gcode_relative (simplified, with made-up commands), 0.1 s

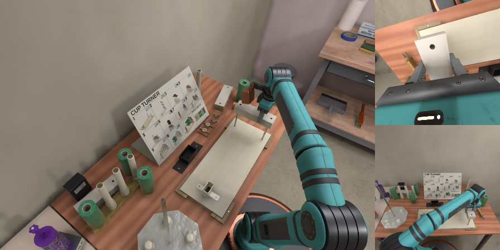R 179 -359 169, 0 0 -100, 30 95 0, 56. Base. Camera 300 451 948, 19 -63 -76, -95 -31 2

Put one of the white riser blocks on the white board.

G91 G1 X0.0 Y0.0 Z-2.2 A0.0 B0.0 C0.0 S45.6
